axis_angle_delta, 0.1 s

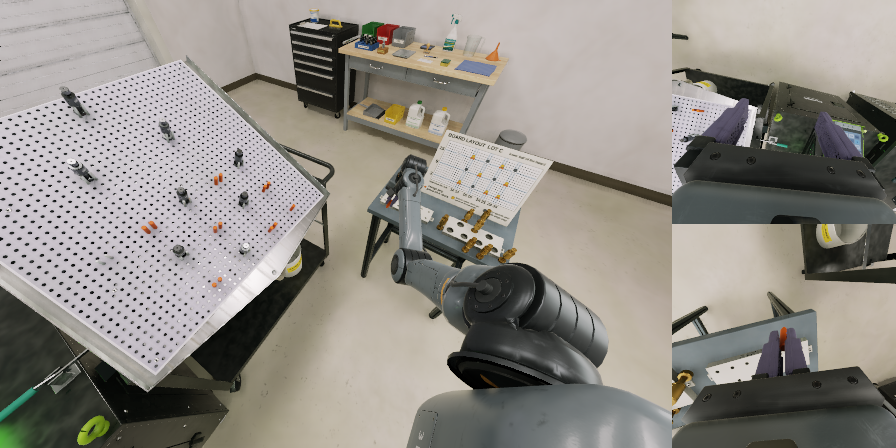R 331 -748 916, 22 -2 -98, 97 -5 22, 10. L 383 261 1338, 0 0 -100, 0 100 0, 94. Base. Head -60 52. Camera 198 -65 1611, 31 -53 -79, -86 -51 0

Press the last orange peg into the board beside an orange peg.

right position: 4.5 3.8 2.1; rotation: -0.01 -0.99 0.15 3.5; gripper: 0.0
left position: 0.0 0.0 0.0; rotation: -1.00 -0.09 0.02 0.1
base: 0.0 0.0 0.0
head: 0.1 0.0
